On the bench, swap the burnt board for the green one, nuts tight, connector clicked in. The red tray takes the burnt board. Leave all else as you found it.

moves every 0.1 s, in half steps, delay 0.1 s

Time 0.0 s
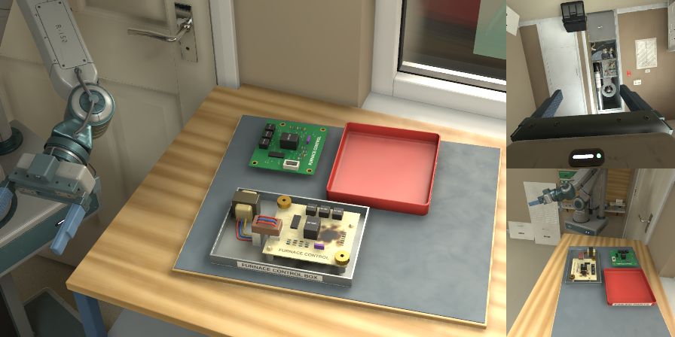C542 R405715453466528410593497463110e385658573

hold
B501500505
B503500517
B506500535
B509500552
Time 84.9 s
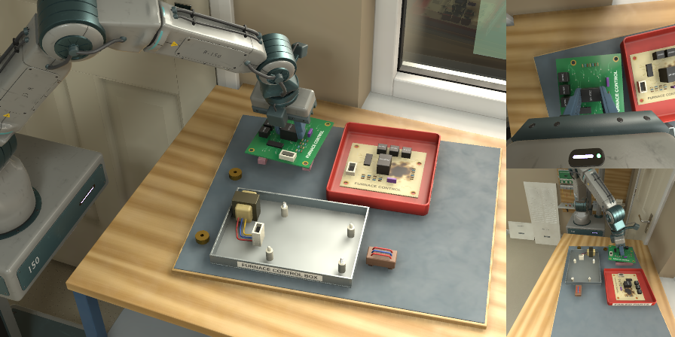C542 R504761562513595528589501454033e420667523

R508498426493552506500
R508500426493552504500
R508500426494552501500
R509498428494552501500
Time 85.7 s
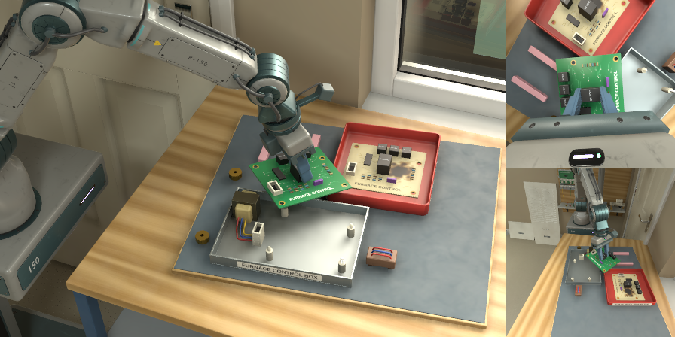C542 R508761532525597508534499406033e416663526

R509496428499552494500
R509496428500552492500
R510498425500550492500
R509504428500548490500
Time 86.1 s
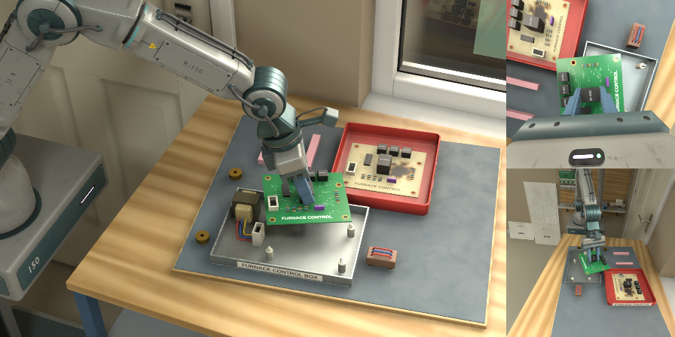C542 R510760517530595497498498400033e416663527

R508510434501546489500
R503518456502532491500
R502520477501516496500
R500514492500506500500
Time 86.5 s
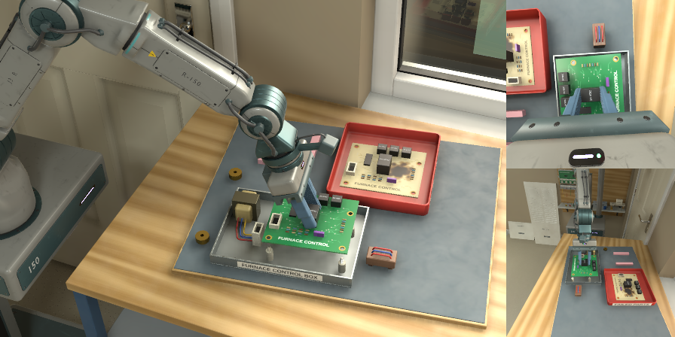C542 R512764507534594491475500403033e417664527

hold
hold
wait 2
R500508500
R500514500
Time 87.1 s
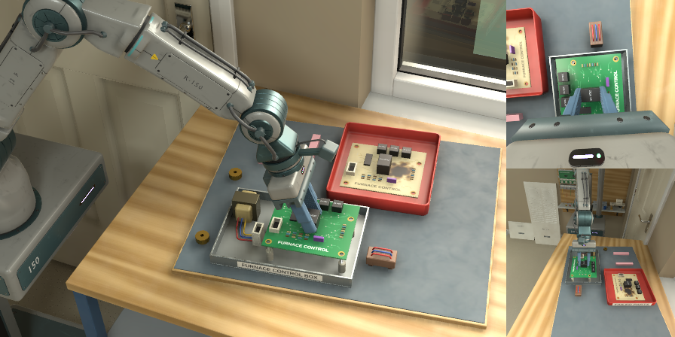C542 R512765507533594490474499404033e418664527

R500518498
R500516500
R500514500
R500512500
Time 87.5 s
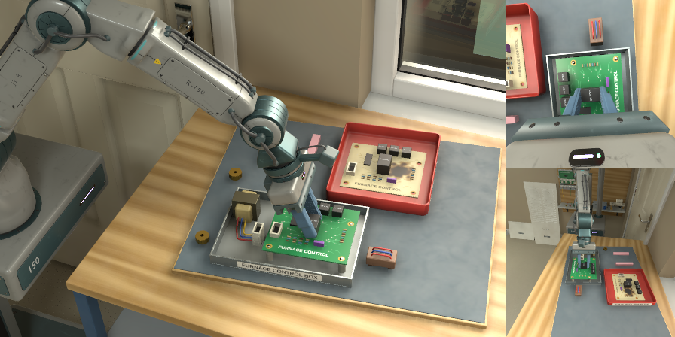C542 R512768507533594490474499404033e420666527

hold
hold
hold
R500500500
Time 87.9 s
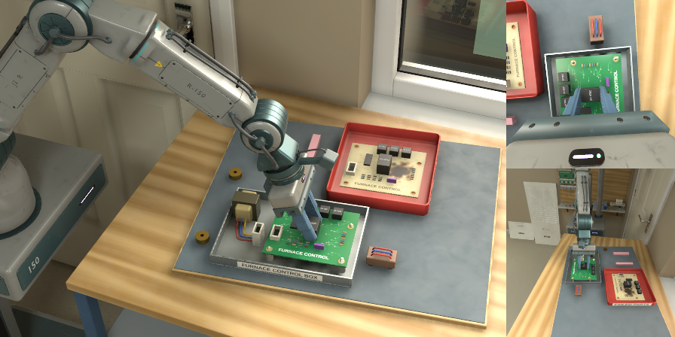C542 R512769507534594490474500404033e420666527

hold
hold
hold
R500500500500500500516
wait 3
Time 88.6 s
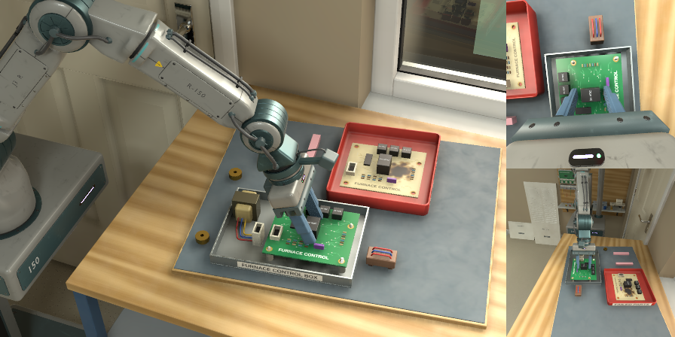C542 R512769507534594490474500404049e420666527

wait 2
R500486500
R498472500
R489460513500498502500
R476460529500494506497
R460474553499488513500
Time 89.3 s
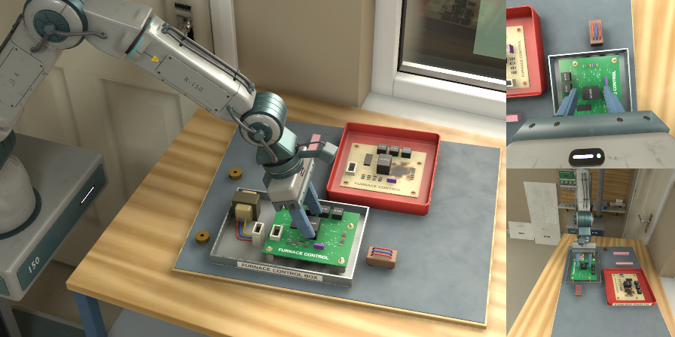C542 R511763509533594491474499403049e416663528

R444488574500482518497
R433500587501480520500
R430500592501478522500
R428502592501478522500
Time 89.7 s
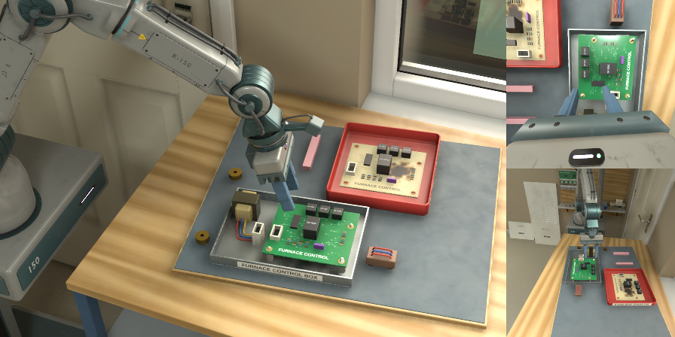C542 R499761523522597494487497401045e410658533

R430502592501478522496
R430504592503478522500
R433508589503480520500
R442524574504482517500
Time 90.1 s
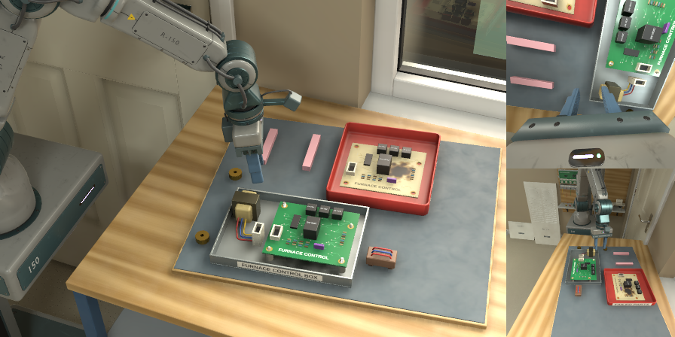C542 R484762542508600498503497400041e405656538

R456536556503486514500
R475540531502492510500
R489534515
R497520503
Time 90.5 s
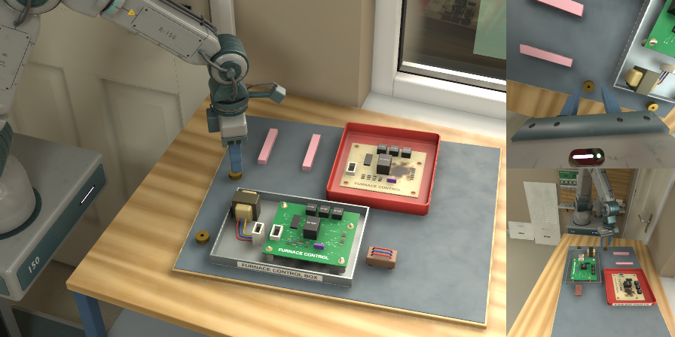C542 R476768552500600499512499401041e408657540

hold
hold
R500500500
hold
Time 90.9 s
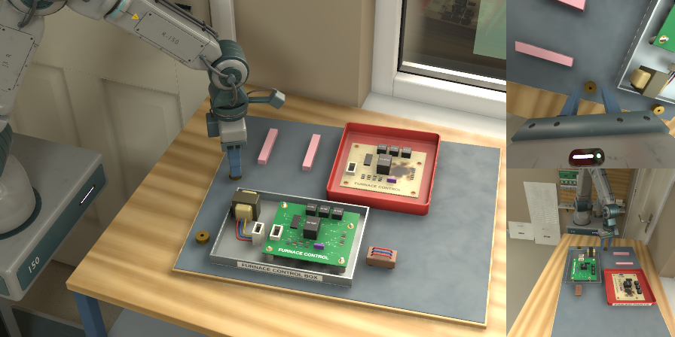C542 R476770552500600499512499401041e408657540

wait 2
R500512500
R500526500
R500534500
R500530500
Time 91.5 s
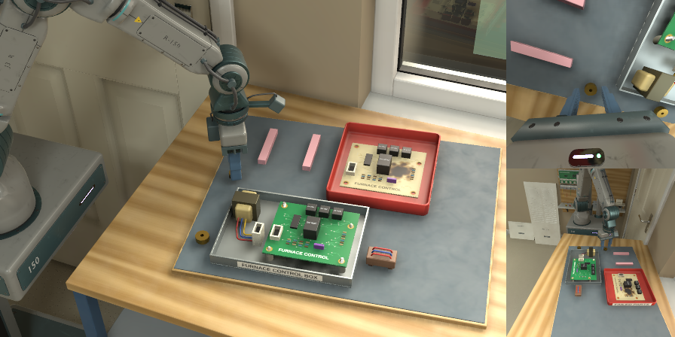C542 R476774552500600499512499401041e411659540

R500516500
hold
hold
R500500500500500500476
hold
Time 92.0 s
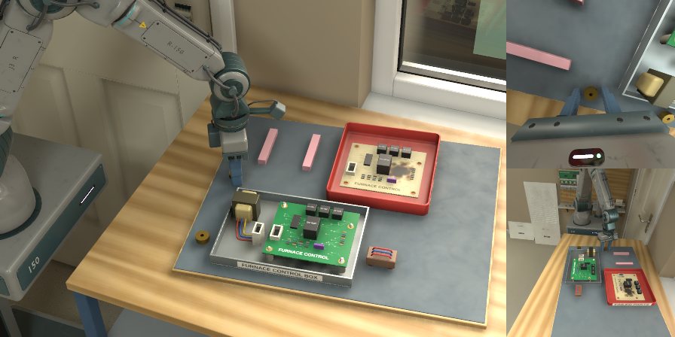C542 R476777552500600499512499401041e412659540

hold
hold
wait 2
R498486500500500500504
R500468498500496500500
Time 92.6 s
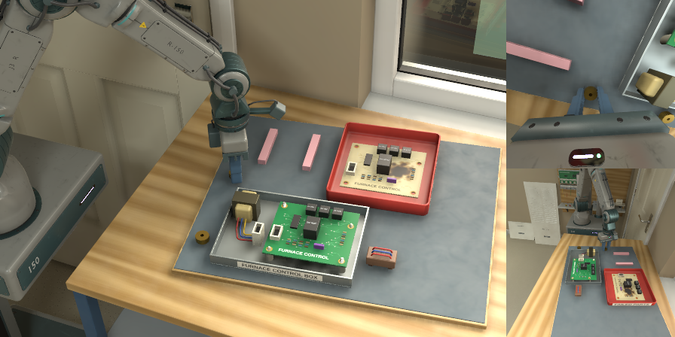C542 R476776553500600499512499401024e411659540

R504450493502480500500
R511442485502458500500
R519450479500432500500
R522464474500412500500
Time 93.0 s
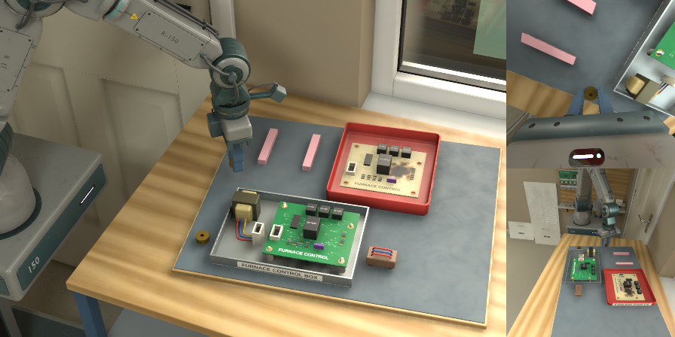C542 R478765550500600500538500408024e407656537

R525480469500402500500
R525486467500400500500
R525492469500400500500
R525496469500400500500
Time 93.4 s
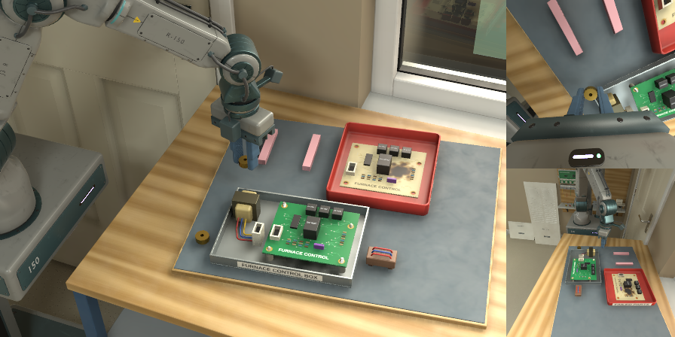C542 R483762544500600500589500454024e409658530

R525500469500400500500
R525498469500400500500
R525498469500400500500
R525500469500400500500
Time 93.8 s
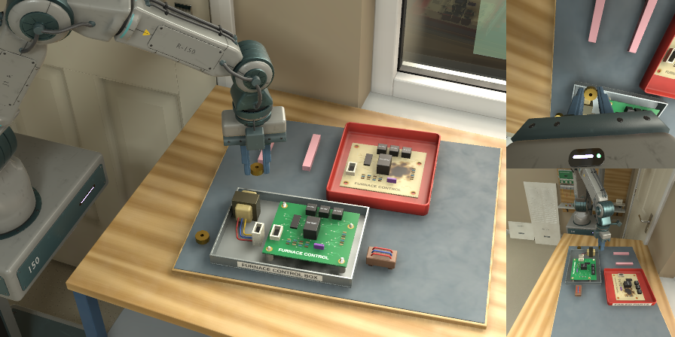C542 R489762538500600500597500523024e412661522

R525502469500400500500
R525500469500400500500
R525500469500400500500
R525500469500400500500
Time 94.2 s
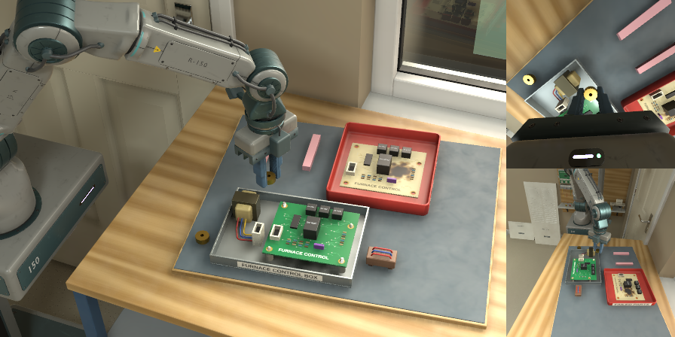C542 R494762531500600500559499580024e416666514

R525504469500400500500
R524508471500404500500
R517516477500426500500
R511520485500454500500
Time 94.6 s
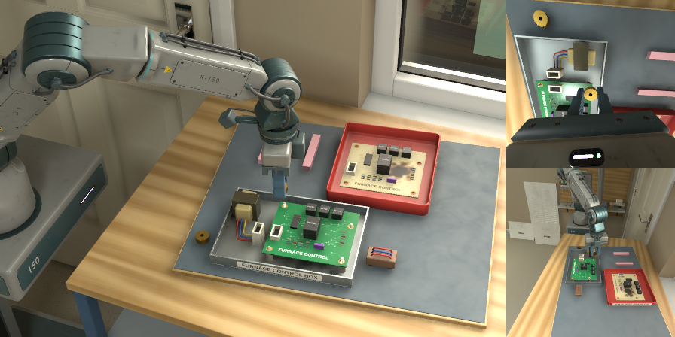C542 R499764526500600500499500600024e419672506

R505516495500478500500
hold
hold
R500498500500500500500
